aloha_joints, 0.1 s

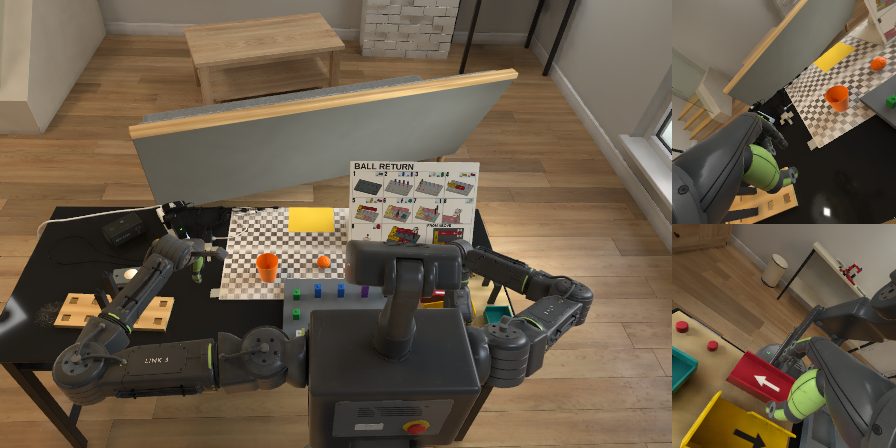R joints 63 53 -82 100 99 -105 -131, 325 -275 73, -1 -1 -100, -100 -1 1, 61, tips 15 9 124, 24 85 125, 6 85 125, -10 40 66, -21 39 60. L joints 103 97 -102 121 73 -58 28, 403 423 226, 1 0 -100, -100 0 -1, 19, tips 15 -23 124, 15 -70 125, 7 -43 74, -10 -40 66, -22 -39 59. Torso joints 383. Base. Camera -424 151 1247, 70 -6 -71, -4 -100 5
[1.798, 1.701, -1.775, 2.110, 1.267, -1.012, 0.493, 0.20, 0.015, -0.023, 0.124, 0.015, -0.070, 0.125, 0.007, -0.043, 0.074, -0.010, -0.040, 0.066, -0.022, -0.039, 0.059, 1.091, 0.921, -1.429, 1.753, 1.725, -1.835, -2.289, 0.64, 0.015, 0.009, 0.124, 0.024, 0.085, 0.125, 0.006, 0.085, 0.125, -0.010, 0.040, 0.066, -0.021, 0.039, 0.060, 0.383, 0.000, 0.000, 0.000]

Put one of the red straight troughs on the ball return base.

[1.798, 1.701, -1.775, 2.109, 1.267, -1.012, 0.493, 0.20, 0.015, -0.023, 0.124, 0.015, -0.071, 0.126, 0.007, -0.043, 0.074, -0.010, -0.040, 0.066, -0.022, -0.039, 0.059, 1.062, 0.912, -1.438, 1.744, 1.703, -1.805, -2.287, 0.64, 0.015, 0.009, 0.124, 0.024, 0.085, 0.126, 0.006, 0.085, 0.125, -0.010, 0.040, 0.066, -0.021, 0.039, 0.060, 0.383, 0.000, 0.000, 0.000]
